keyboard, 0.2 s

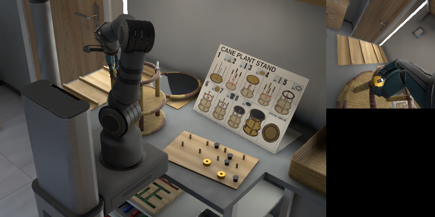R -185 759 1469, 1 100 -2, 12 2 99, 20, tips 10 21 104, 18 55 106, 3 53 105. Base. Camera 1005, 0 53 84, 100 -1 0

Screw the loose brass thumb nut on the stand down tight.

> d1 s1 e24 x15 thumb 1 -1 0
